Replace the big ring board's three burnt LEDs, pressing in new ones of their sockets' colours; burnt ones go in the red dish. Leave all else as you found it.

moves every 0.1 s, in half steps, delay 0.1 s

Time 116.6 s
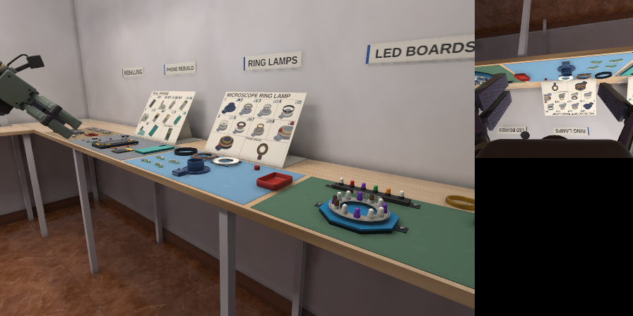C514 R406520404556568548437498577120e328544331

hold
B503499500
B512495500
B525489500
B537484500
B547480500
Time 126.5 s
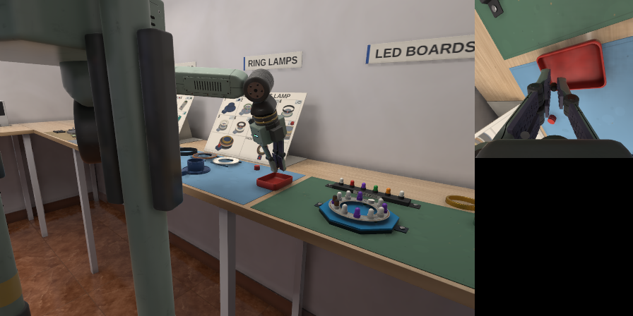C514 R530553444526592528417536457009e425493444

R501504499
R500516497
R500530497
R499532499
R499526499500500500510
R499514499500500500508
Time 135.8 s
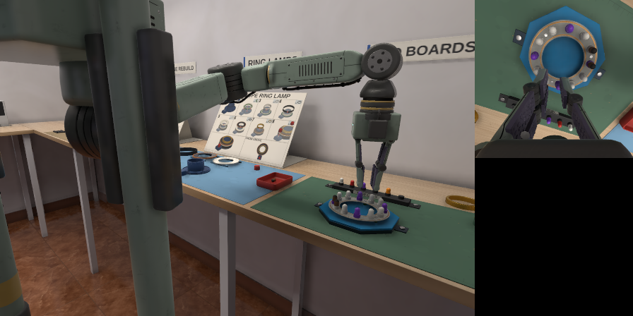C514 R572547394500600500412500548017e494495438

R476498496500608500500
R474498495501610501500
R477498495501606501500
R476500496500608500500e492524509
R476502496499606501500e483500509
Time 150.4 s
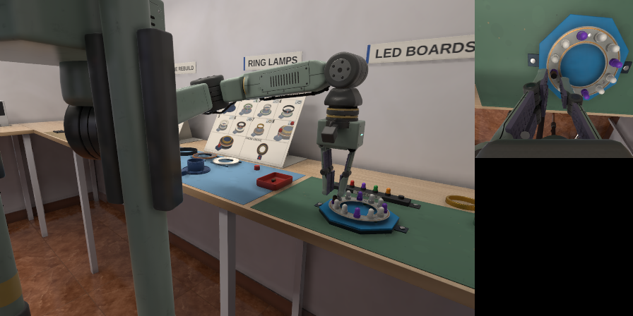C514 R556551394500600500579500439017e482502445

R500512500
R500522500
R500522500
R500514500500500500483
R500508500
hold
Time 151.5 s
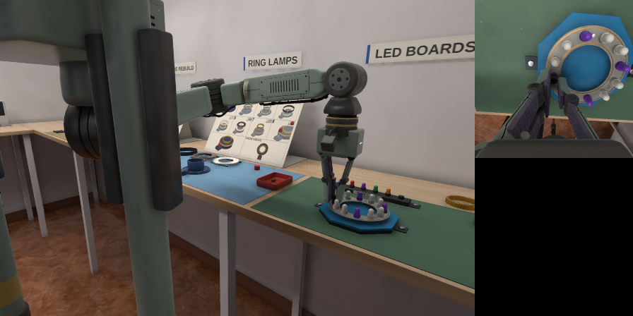C514 R556555394500600500579500439009e482504445

R499476501
R493460510501500499500
R485454524504500496500
R471460550508500491500
R456468574513500487500e418492521
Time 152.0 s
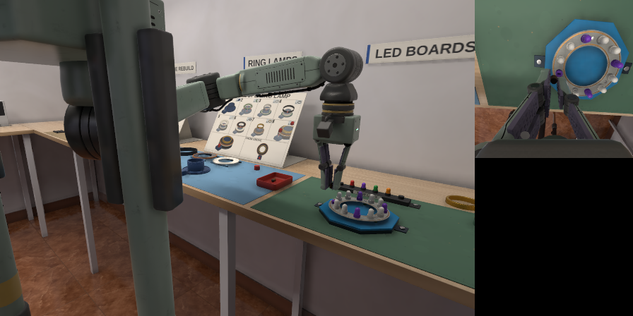C514 R553546399503600503579499439009e476499446

R447480588515500487500
R444488591515500487500
R444496591517500486500
R444502591515500484500
R446510590515500484500
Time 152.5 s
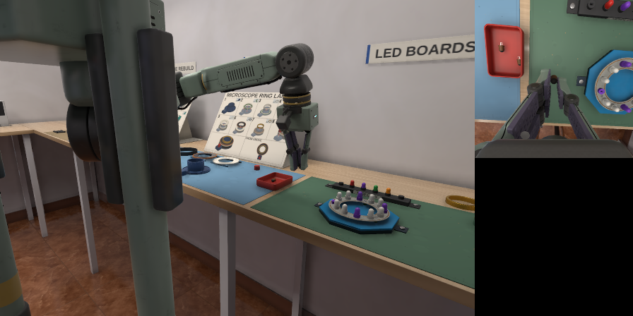C514 R538544421517597517579497439009e447501449

R449518587517500486500
R456524571514500489500
R467528554508500491500e433536488
R481528531506500494500e460534492
R492526514e482520496
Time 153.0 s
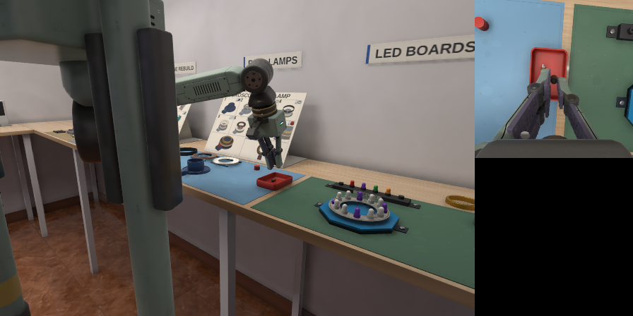C514 R527550438526593526579496438009e426510446

R499514504
hold
hold
hold
R504516504
R506530508
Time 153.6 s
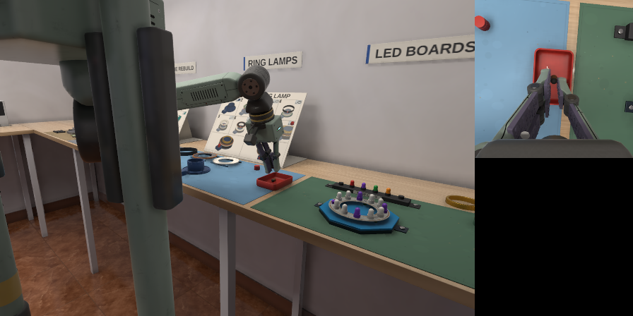C514 R527552438526593527579496438009e426511446

R506534508
R501524504500500500510
R500514500500500500508
R500506500
hold
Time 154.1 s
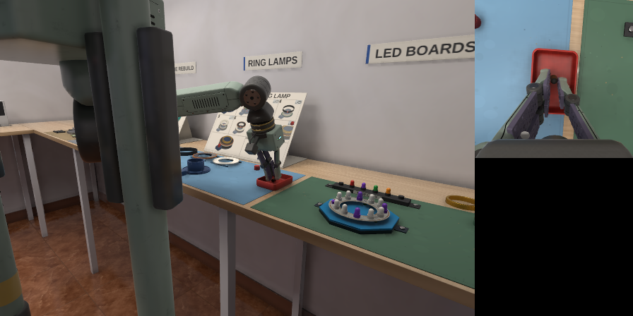C514 R528558440526593527579496438016e426514446

hold
hold
hold
hold
hold
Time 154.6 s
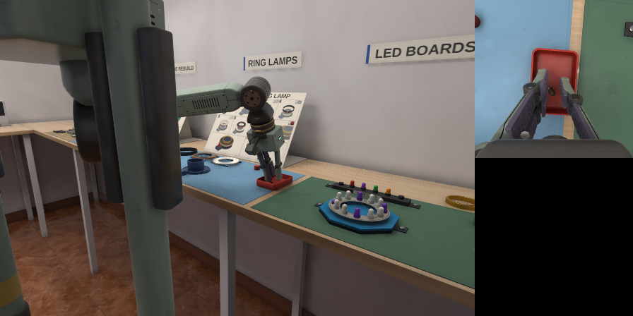C514 R528558440526593527579496438017e425514446

hold
hold
R500486500
R501470499
R513456496499500501500
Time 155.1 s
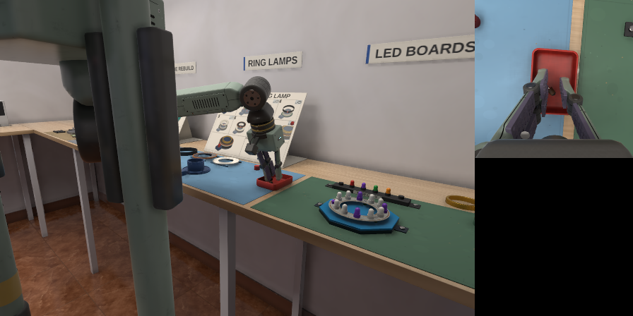C514 R528556440526593527579496438017e426512446

R528452491496500504500
R559456480492500509500e589466515
R590466468489500511500e626466514
R607478462486500514500e647472507
R610488462485500516500
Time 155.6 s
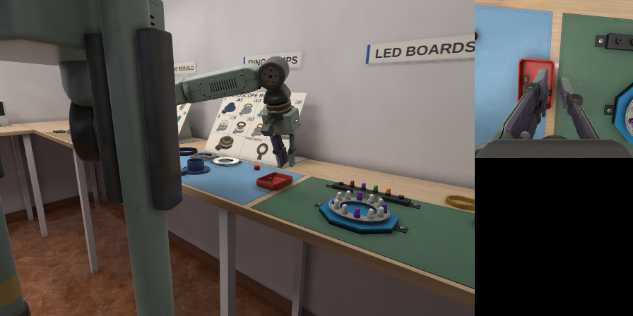C514 R542546435520596521579497439017e450504450

R610496462486500514500
R610502462486500514500
R608508463486500514500
R604514465487500513500
R593522468487500510500
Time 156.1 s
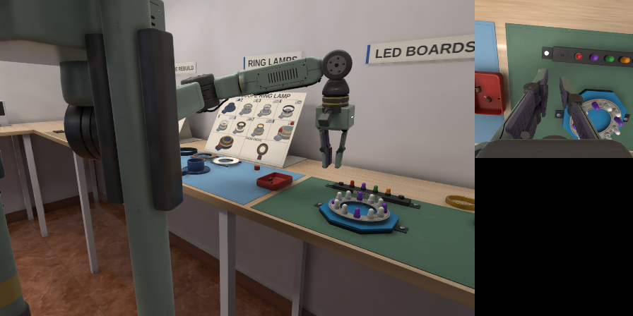C514 R571546426505600506579500439017e485501443

R570528477490500507500
R542530485494500503500
R523526494499500501500
R508520500
R501512501
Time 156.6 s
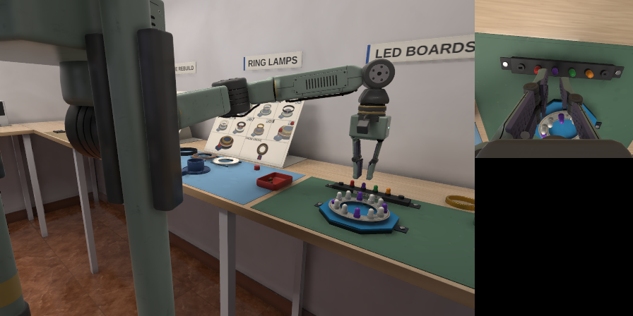C514 R585552422499600500579500439017e498504438

R499506501
hold
R500502500
hold
hold
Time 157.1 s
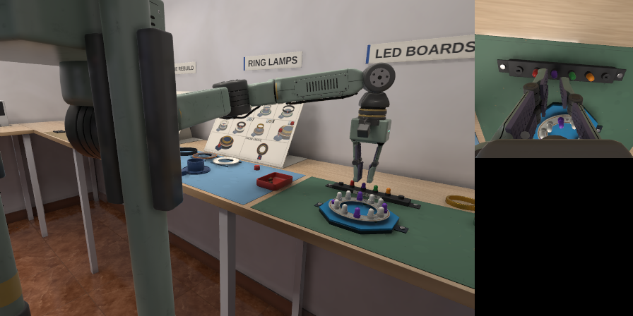C514 R585553422500600500579500439017e497505438

hold
R500512500
R500522500
R500522500
R500514500500500500483
R500506500
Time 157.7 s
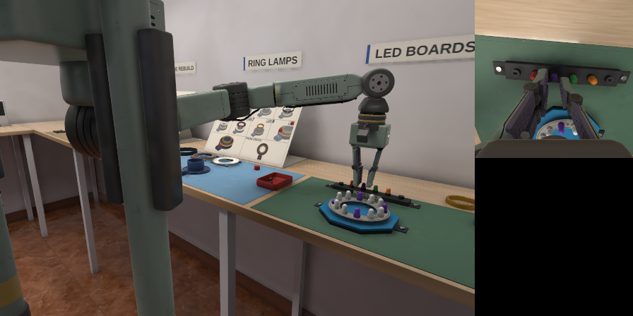C514 R585557422500600500579500439017e497507438

R500504500
hold
hold
hold
hold
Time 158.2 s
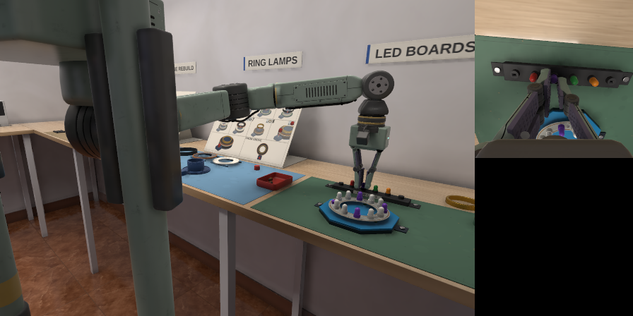C514 R585557422500600500579500439009e497507439

R500488500
R500474500
R496454496
R486444486e493482501
R460446464e476476510
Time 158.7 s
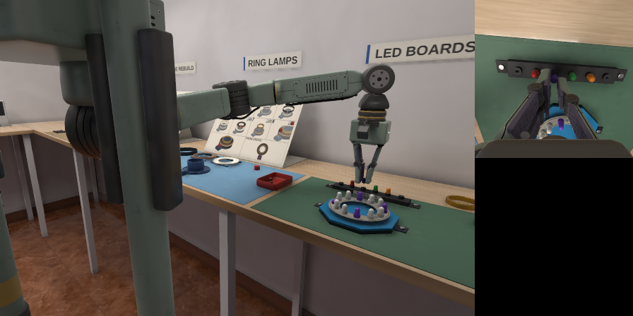C514 R585551421500600500579500439009e497503438

R436456443e461456515
R420472430e448456519
R417488425
R417504425
R419518426
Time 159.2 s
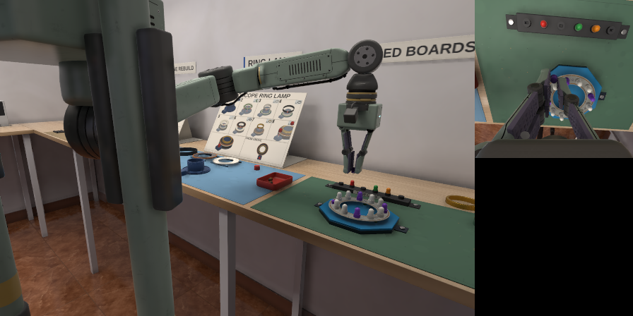C514 R567543405501600501579500439009e485496442

R436530443
R457538461
R480538480
R493530493
R499520499
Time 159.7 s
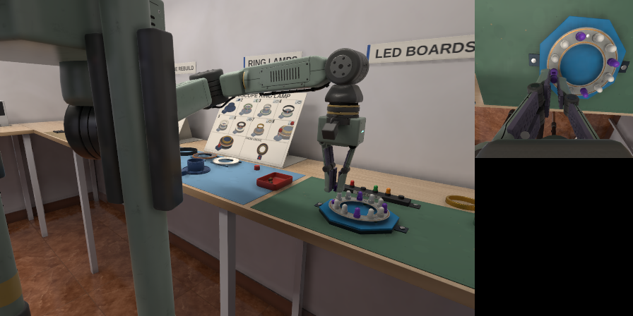C514 R556551394500600500579500439009e482499444

R500512500
hold
hold
hold
R500504500
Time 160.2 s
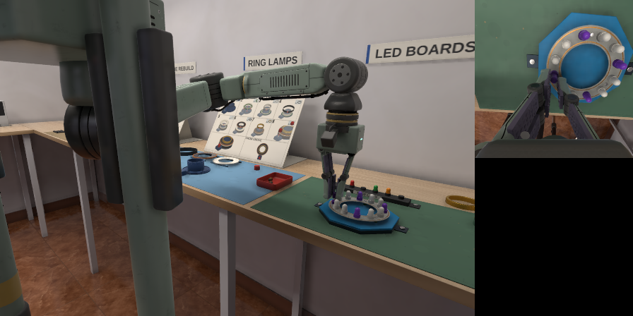C514 R556553393500600500579500439009e481500445

R500510500
R500512500
R500512500
R500512500
R500516500
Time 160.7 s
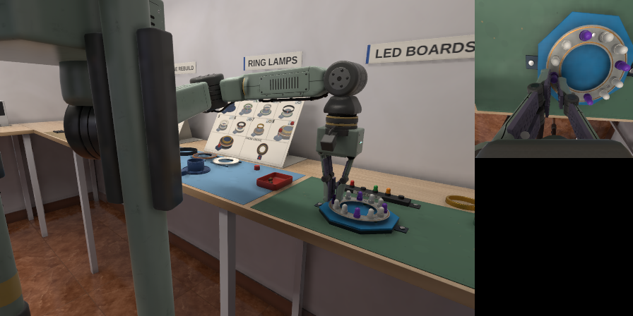C514 R556555393500600500579500439009e481501445

hold
hold
R500506500
R500500500
R500498500
hold
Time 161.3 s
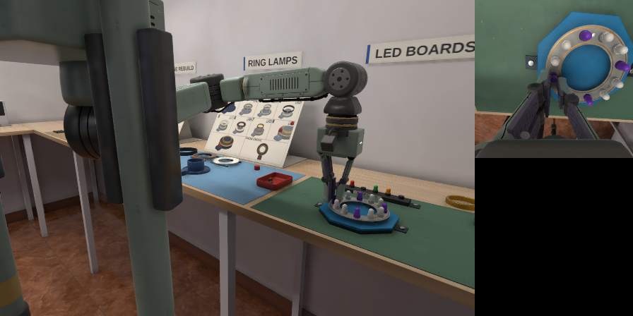C514 R556555393500600500579500439009e482501445

hold
R500498500500500500510
R500498500500500500508
hold
hold
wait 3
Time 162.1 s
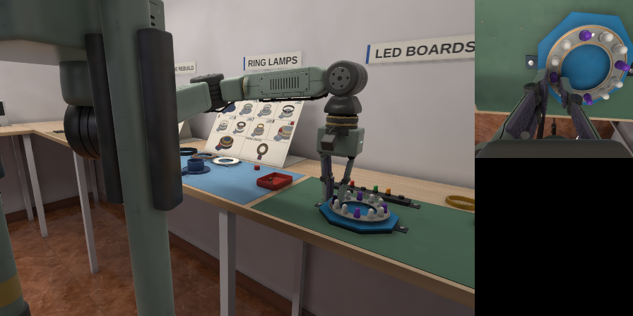C514 R556555393500600500579500439017e482501445

hold
R500494500
R500482500
R496466499500500497540
R490450496501500493540
R477440495504500487540
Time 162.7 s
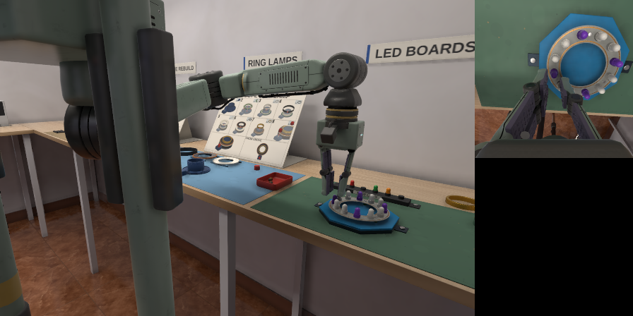C514 R555548393502600501579498439022e480497445

R462438491507500479540
R450440485508500472540
R442444482510500467540
R439452482508500472540
R438458481507500476540
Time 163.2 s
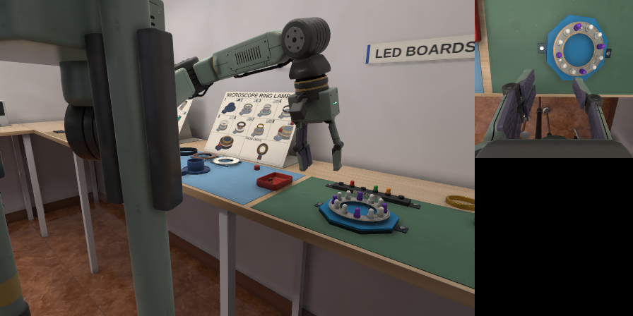C514 R542533389526596509577485438065e463490447

R446464484504500484540
R459474488503500491540
R473484493500500497537
hold
hold
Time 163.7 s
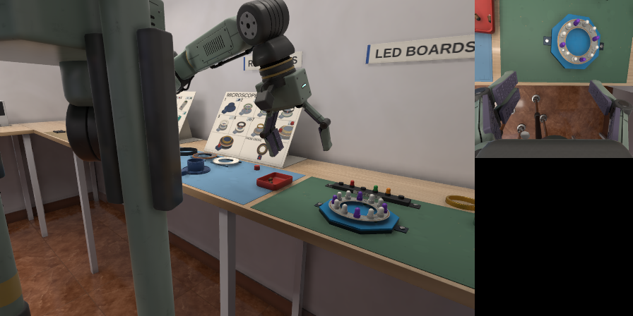C514 R532527386534593511576480438109e454489447

hold
hold
hold
hold
hold
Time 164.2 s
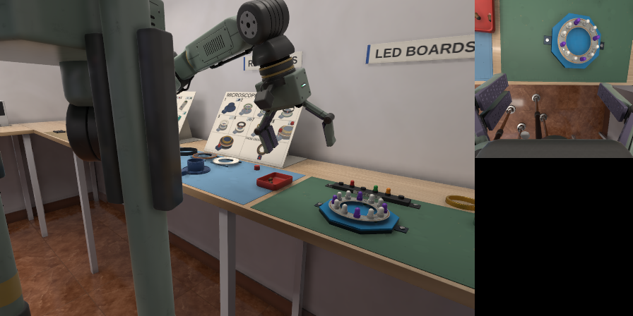C514 R533527386534593511576480438120e455489447

hold
hold
hold
hold
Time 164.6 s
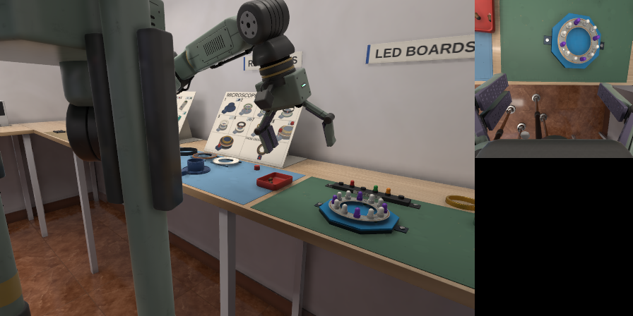C514 R533527386534593511576480438120e455489447

hold
hold
hold
hold
hold
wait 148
done
